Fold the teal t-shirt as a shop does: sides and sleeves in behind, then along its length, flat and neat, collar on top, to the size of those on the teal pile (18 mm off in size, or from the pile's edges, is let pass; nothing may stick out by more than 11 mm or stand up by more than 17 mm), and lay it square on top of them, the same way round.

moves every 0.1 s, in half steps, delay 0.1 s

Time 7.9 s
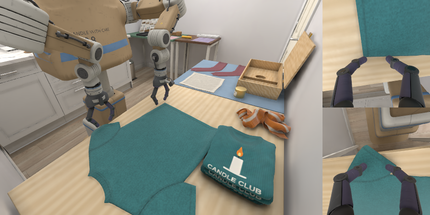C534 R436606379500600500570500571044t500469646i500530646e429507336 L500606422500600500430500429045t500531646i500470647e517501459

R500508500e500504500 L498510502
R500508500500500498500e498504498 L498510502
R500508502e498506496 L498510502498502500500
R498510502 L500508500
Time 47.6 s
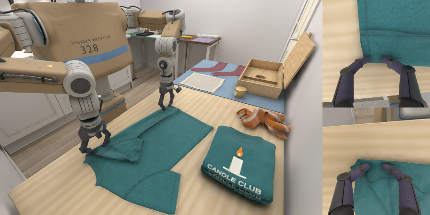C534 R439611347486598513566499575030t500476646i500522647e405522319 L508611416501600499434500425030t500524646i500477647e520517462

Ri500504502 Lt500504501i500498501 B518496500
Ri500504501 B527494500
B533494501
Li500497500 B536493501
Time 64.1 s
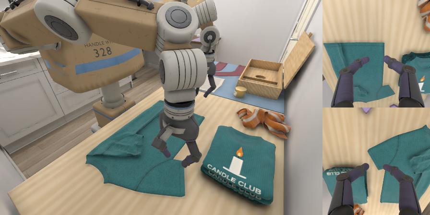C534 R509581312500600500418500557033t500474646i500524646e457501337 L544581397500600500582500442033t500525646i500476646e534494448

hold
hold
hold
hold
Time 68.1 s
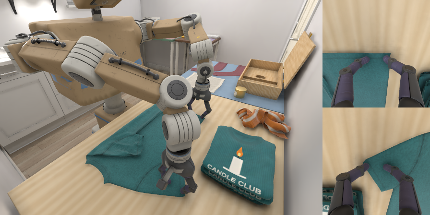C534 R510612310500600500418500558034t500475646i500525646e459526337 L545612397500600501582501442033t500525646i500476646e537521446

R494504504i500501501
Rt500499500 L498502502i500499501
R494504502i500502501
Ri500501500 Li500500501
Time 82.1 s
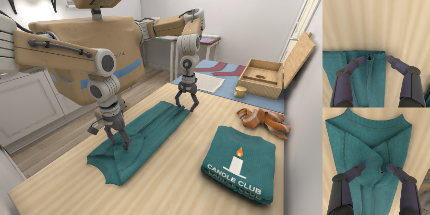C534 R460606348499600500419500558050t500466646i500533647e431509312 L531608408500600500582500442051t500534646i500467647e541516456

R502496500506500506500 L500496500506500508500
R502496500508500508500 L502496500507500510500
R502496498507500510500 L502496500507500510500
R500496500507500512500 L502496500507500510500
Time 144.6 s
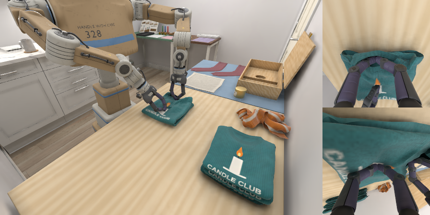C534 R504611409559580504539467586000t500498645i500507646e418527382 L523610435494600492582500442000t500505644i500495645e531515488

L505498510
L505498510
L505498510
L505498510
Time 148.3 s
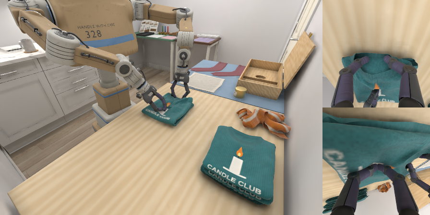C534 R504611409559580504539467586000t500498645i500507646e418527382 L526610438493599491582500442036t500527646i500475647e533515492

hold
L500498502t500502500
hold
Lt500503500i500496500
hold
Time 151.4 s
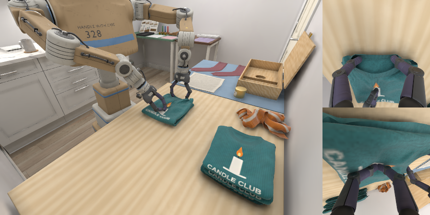C534 R504611409559580504539467586000t500498645i500507646e418527382 L527610438493599491582500442070t500544646i500457647e534515493

hold
L498496502t500502500i500498500
L498496504
L500496504
L502498506
L502498506
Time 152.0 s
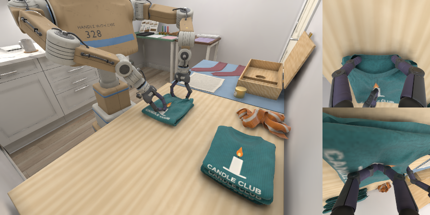C534 R504611409559580504539467586000t500498645i500507646e418527382 L528610439493599491582500442073t500545646i500456647e534515493

L504498508
L503498510502500498500
L505496512
L505496512
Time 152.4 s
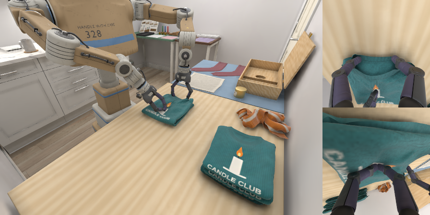C534 R504611409559580504539467586000t500498645i500507646e418527382 L529611441494599492582500442074t500545646i500455647e534515494

L507496514
L507496516
L507496514
L507494512
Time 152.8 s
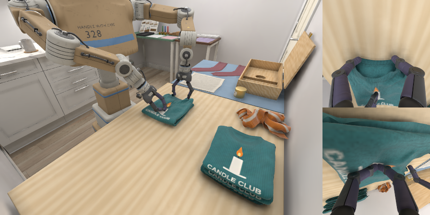C534 R504611409559580504539467586000t500498645i500507646e418527382 L531610444494599492582500442074t500545646i500455647e536515497

L505490512
L503484512
L503476510
L504470508
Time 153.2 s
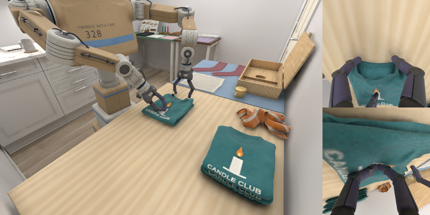C534 R504611409559580504539467586000t500498645i500507646e418527382 L533609446494599492582500442074t500545646i500455647e537513500

L504466508
L502466506
L500470504
L498478504
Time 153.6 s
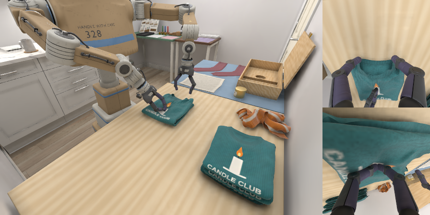C534 R504611409559580504539467586000t500498645i500507646e418527382 L534602447494599492582500442074t500545646i500455647e538510502

L498484502
L498490500
hold
hold
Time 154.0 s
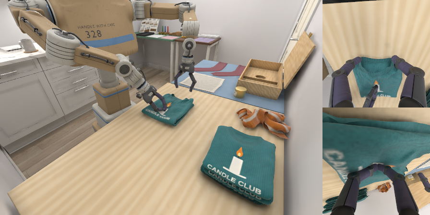C534 R504611409559580504539467586000t500498645i500507646e418527382 L534600448494599492582500442074t500545646i500455647e538509502

hold
L496496500t500512500i500488500
L494496498t500524500i500476500
L492494496t500526500i500473499
L490492491t500516500i500482499
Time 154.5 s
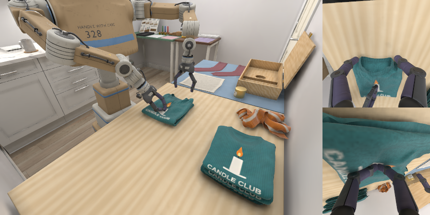C534 R504611409559580504539467586000t500498645i500507646e418527382 L534600447494599492582500442108t500563646i500438648e538509502

L487490487
L485490483t500502500
L483490481
L481490479
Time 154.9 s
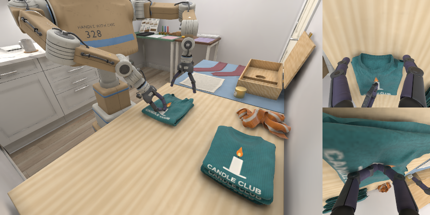C534 R504611409559580504539467586000t500498645i500507646e418527382 L531599444494599492582500442126t500575646i500426646e537508499

L481492477498500500500
L481494477
L481496477
L479496475
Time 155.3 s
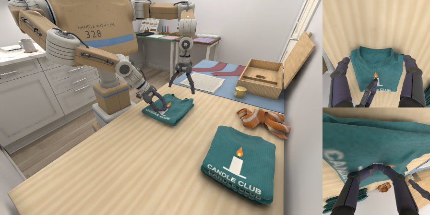C534 R504611409559580504539467586000t500498645i500507646e418527382 L528598439494599491582500442126t500575646i500426647e535508494

L478498473
L476500470
L474504470
L474506468
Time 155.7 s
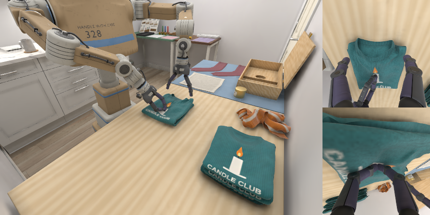C534 R504611409559580504539467586000t500498645i500507646e418527383 L524598433494599491582500442126t500575646i500426647e532509488

L476506470
L477508475
L483510481
L489512489
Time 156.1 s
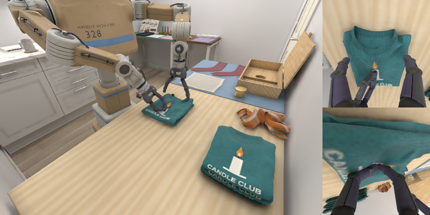C534 R504611409559580504539467586000t500498645i500507646e418527383 L519600427494599491582500442126t500575646i500426647e528511482

L492514494
L494516496
L496516498
L498512502
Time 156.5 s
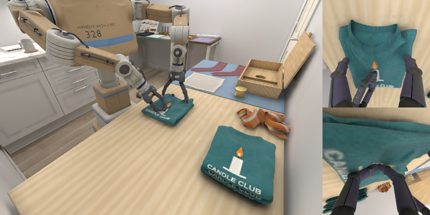C534 R504611409559580504539467586000t500498645i500507646e418527382 L518604425494599491582500442126t500575646i500426647e526513481

L498508502
L498504502500500500500
L498508504
L502514506
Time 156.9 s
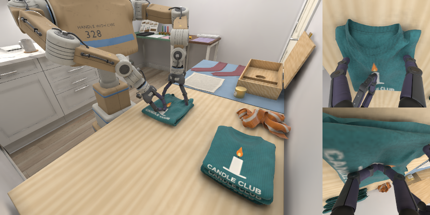C534 R504611409559580504539467586000t500498645i500507646e418527382 L518606425494599491582500442126t500575646i500426647e526515481

L505512512
L507508516
L509502519
L511500521
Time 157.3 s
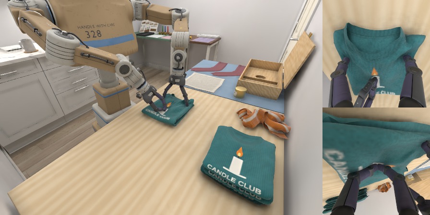C534 R504611409559580504539467586000t500498645i500507646e418527382 L520609428494599491582500442126t500575646i500426647e528516483

L513498523e511492515
L513498523t500499500
L513498523
L513500523
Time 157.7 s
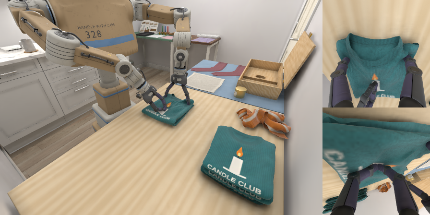C534 R504611409559580504539467586000t500498645i500507646e418527382 L523609432494599491582500442126t500575646i500426647e530515487

L513500523
L513500523
L513500523
L513500523
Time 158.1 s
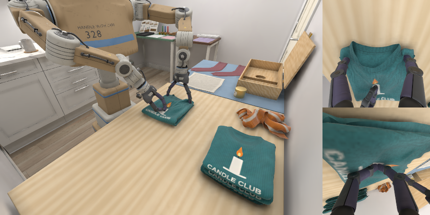C534 R504611409559580504539467586000t500498645i500507646e418527382 L526610436494599491582500442126t500574646i500426647e533515491

L513498523
L513496523
L513492523
L513488521
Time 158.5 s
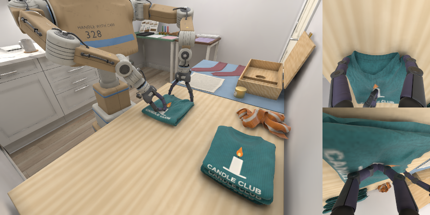C534 R504611409559580504539467586000t500498645i500507646e418527382 L529610441494599491582500442126t500574646i500426647e535514495

L513476521
L511464519
L507458516
L505458512
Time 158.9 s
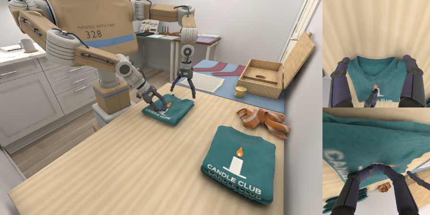C534 R504611409559580504539467586000t500498645i500507646e418527382 L532605445494599491582500442126t500574646i500426647e537510500

L502472506
hold
hold
hold
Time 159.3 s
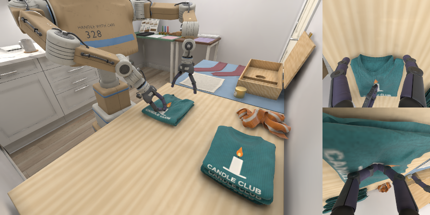C534 R504611409559580504539467586000t500498645i500507646e418527382 L533601446494599491582500442126t500574646i500426647e538509501

hold
L494494498498500498500
L492490492496500496500
L491486481494500492500
L488484471493500490500
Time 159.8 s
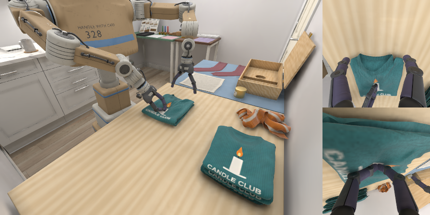C534 R504611409559580504539467586000t500498645i500507646e418527382 L533600445496599490582497442126t500574646i500426647e538508501

L484482463491500485500
L482482461489500483500
L482484461489500485500
L484488461491500485500
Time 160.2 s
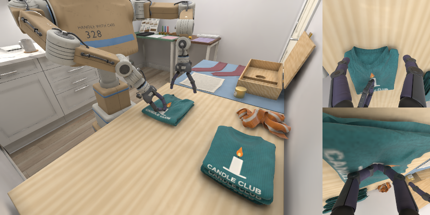C534 R504611409559580504539467586000t500498645i500507646e418527382 L530597437506598483581485443126t500574646i500426647e536507497

L486492463491500485500
L484494465491500487500
L484498467493500490500
L486500467493500490500
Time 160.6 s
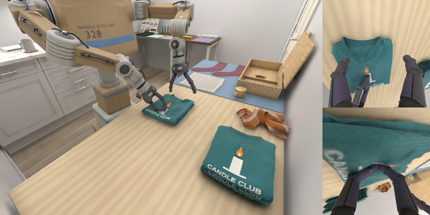C534 R504611409559580504539467586000t500498645i500507646e418527382 L528596429515596477579474444126t500574646i500426647e533508491

L488506469493500490500
L488512471492500492500
L491514481496500494500
L492514492
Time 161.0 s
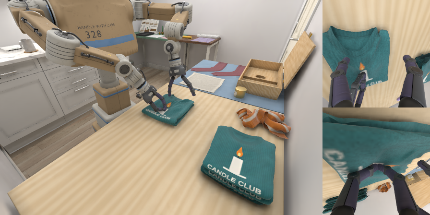C534 R504611409559580504539467586000t500498645i500507646e418527382 L526598423521594472577467446126t500574646i500426647e531510486

L496512496
L496510500
L496508500
hold
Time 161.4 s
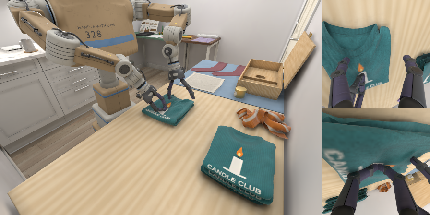C534 R504611409559580504539467586000t500498645i500507646e418527382 L526601422522594472577466446126t500574646i500426647e530512485

L498500502
hold
hold
hold
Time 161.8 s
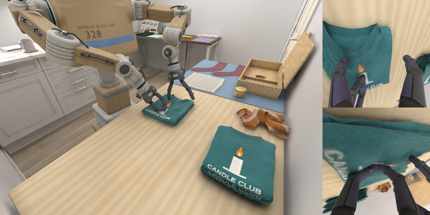C534 R504611409559580504539467586000t500498645i500507646e418527382 L526602422522594472577466446126t500574646i500426647e530512485

hold
R498500500 L498498500
L498500500
R498500502 L498500500
L498500500
L498500500
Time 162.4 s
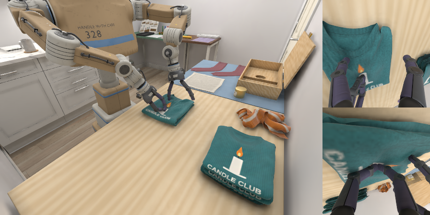C534 R504611409559580504539467586000t500498645i500507646e418528383 L526602421522594472577466446126t500574646i500426647e530513485

L498500500
L500500500
L498500500
R500500502 L498500502
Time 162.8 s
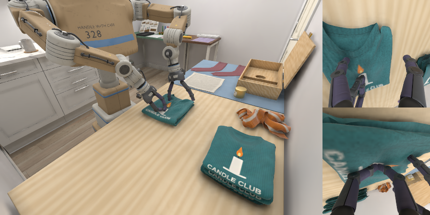C534 R504611409559580504539467586000t500498645i500507646e418528383 L526603421521594472577466446126t500574646i500426647e530513485

L498500500
R498500502 L500502500
hold
hold
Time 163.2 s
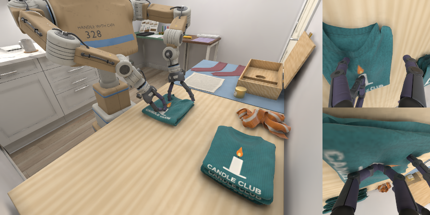C534 R504611409559580504539467586000t500498645i500507646e419528383 L526604421521594472577466446126t500574646i500426646e529514485

Li500501500
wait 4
L498500500
Li500501501
hold
hold
L498500500
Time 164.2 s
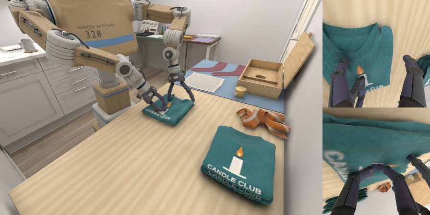C534 R504611409559580504539467586000t500498645i500507646e419528383 L526604421521594472577466446126t500574646i500426647e529514485

hold
L498500502
hold
L498500500
L498502500i500502500
hold
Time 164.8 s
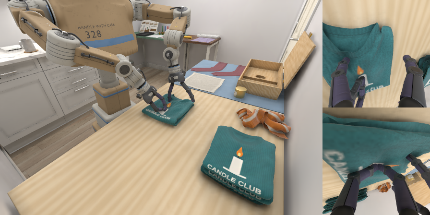C534 R504611409559580504539467586000t500498645i500507646e419528383 L526604421521594473577467445126t500574646i500426647e529514485

hold
L500498500498500498500i500502501
hold
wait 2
B497499500
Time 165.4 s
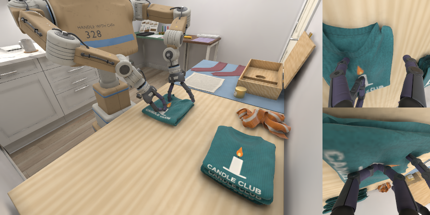C534 R504611409559580504539467586000t500498645i500507646e419528383 L526604421521594472577467445126t500574646i500425646e529514485

B487497500
R496500502 B472494500
B459492500
B451490501
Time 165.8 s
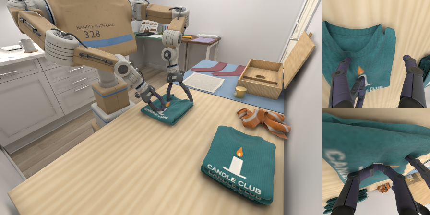C534 R498611413559580504539467586000t500498644i500508646e410527388 L520605425521594473577467445126t500574646i500430648e521514491

Li500496499 B448489501
Li500496499 B453490500
Li500496499 B466493500
L502502498i500496499 B483497500
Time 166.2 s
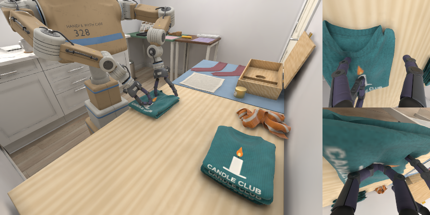C534 R480611426560580504539467586000t500498645i500507646e394528400 L502604438522593472577466446126t500574646i500428647e505514502

Li500497499
hold
Li500498499
hold
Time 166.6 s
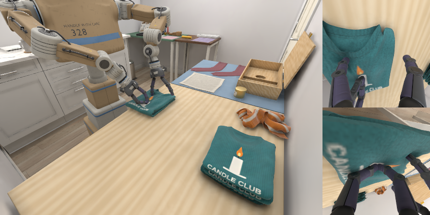C534 R479611427559580504539467586000t500498644i500508646e393528401 L501605438521594473577467446126t500574646i500424646e504514503

Li500501500
hold
hold
R498496500 L498496502500500500500i500501500
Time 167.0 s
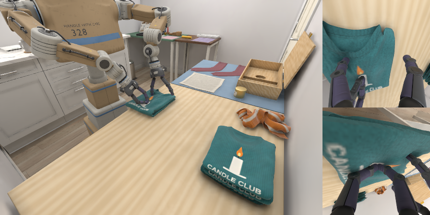C534 R479611427559580504539467586000t500498644i500508646e394528401 L501605439521594472577467446126t500574646i500425646e504514503

R498494500 L498494502
R498492502498498500500 L498492500
R498488502496498500500 L498490500
R498484502494498500500 L498486502
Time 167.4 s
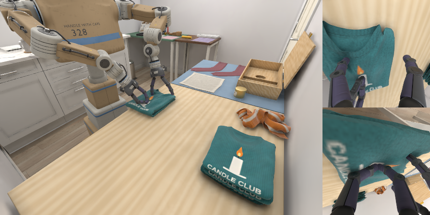C534 R479610427559581503538469587000t500498645i500508646e394527400 L501604439521594473577467446126t500574646i500425646e504514503

R498482500492496500500 L498484502i500501501
R496478498492494502500 L498480500498500498500
R496476500490494501500t500523485i500463474 L498478500t500495500i500507500
R496474500488494501500t500510492i500476485 L496476502498502498500t500488500i500512500
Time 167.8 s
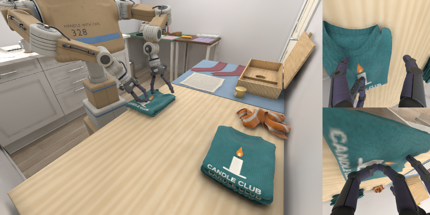C534 R479606426559581501535474590000t500498645i500508646e395524400 L501600439522593472577466446126t500573646i500428647e505512503

R494472498484492501500t500483501i500507498 L496474502498502498500t500488500i500511500
R492470496482490503500t500466502i500530501 L496474502498502496500t500491500i500511500
R492468494480488503500t500470502i500534502 L496472500496502496500t500494500i500511500
R491468489478486503500t500478500 L492472500494504494500t500495500i500511500
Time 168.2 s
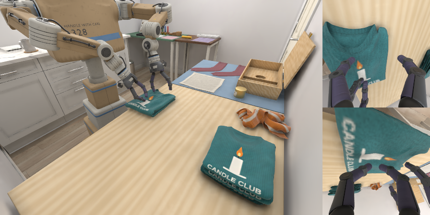C534 R478601425558582494529486595043t500469647i500528647e396518400 L501595439523592470575463445099t500559646i500443647e506509504

R487470485474486502500 L490472499494504492500t500495500i500511500
R483468481472484502500 L488472499492504492500t500493500i500511500
R479468479472484504500 L486472499491506489500t500493500i500510500
R477470477470484504500e506460502 L484472499489508487500t500492500i500504500
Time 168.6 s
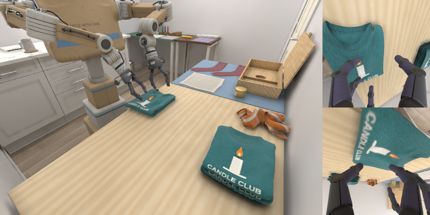C534 R475594421557581485518506598063t500460646i500540647e397511400 L499590438528589463571455445078t500551646i500456647e506506505

R477470477470482504500 L484474497489508487500t500492500i500504500
R475470476468482504500 L482474497489506487500t500492500
R473470474468482504500 L480474497489508485500t500498500i500511499
R475470476470482504500 L480474495489508485500i500501500
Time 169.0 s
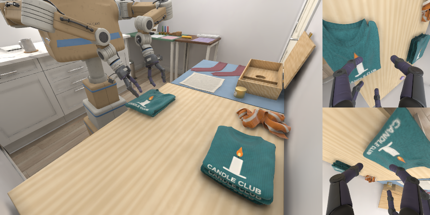C534 R470589416558578475504528596063t500460646i500540647e398503400 L496585437534582455563444445064t500542646i500462647e506505505

R475470478470484504500 L482474495489508487500t500494499i500508499
R475472482470484504500 L482474497491506487500t500497500i500496500
R477472487470484502500 L482474497491506487500
R479472489472484502500 L482474495491506487500t500501500e485484483
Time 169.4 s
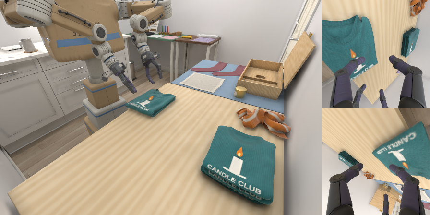C534 R466583411560572465492548587063t500460646i500540647e398498401 L493580436538576447554435447061t500540646i500463647e504503502

R479472491474486502500 L482476495491506489500e485476481
R479472491474486504500 L480476495491506489500e483478477
R479470491474486504500 L480474495491506489500e481478479
R479474491476486503500 L482476495491506489500e479478477
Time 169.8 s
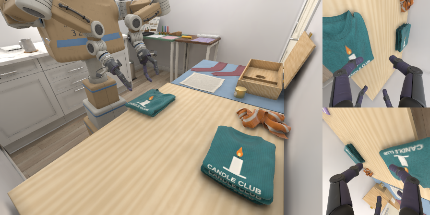C534 R462577409562567459481563575063t500460646i500540647e399493404 L490575435541568440547427449063t500540646i500461647e500498498

R481474491476486503500 L480476493493504490500e473478474
R481474491476486503500 L480476493493504490500e472482472
R480472493474486502500 L478476493491506489500e471482474
R480472493474486502500 L478478493491506489500e464478470
